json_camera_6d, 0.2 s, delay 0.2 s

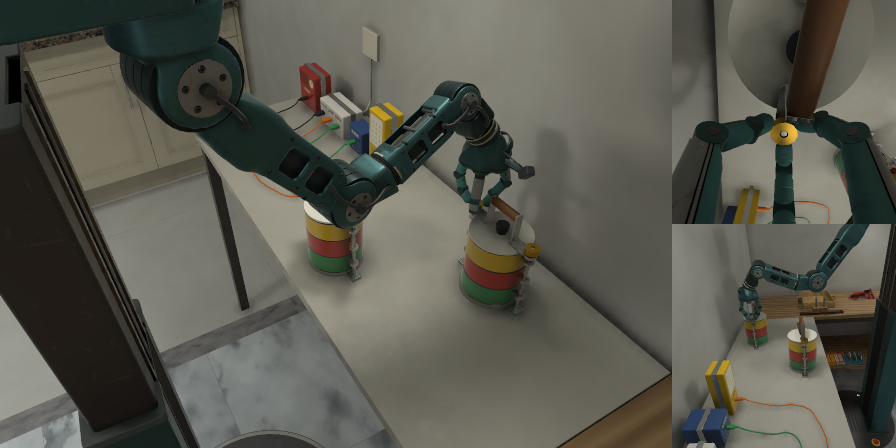R 284 -46 1070, 3 75 66, -99 12 -9, 25, tips 0 -20 152, 18 10 152, -18 10 152. Base. Camera 860, -4 -75 -66
{"arm": {"position": [0.284, -0.046, 1.070], "rotation": [0.153, 0.648, -0.746, -0.988, 0.125, -0.095], "gripper": 0.025, "thumb": [0.000, -0.020, 0.152], "index": [0.018, 0.010, 0.152], "middle": [-0.018, 0.010, 0.152]}, "base": [0.000, 0.000, 0.000]}

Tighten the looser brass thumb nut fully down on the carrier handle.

{"arm": {"position": [0.284, -0.045, 1.071], "rotation": [-0.013, 0.660, -0.751, -0.999, 0.014, 0.030], "gripper": 0.007, "thumb": [0.000, -0.009, 0.147], "index": [0.002, 0.002, 0.144], "middle": [-0.002, 0.001, 0.144]}, "base": [0.000, 0.000, 0.000]}
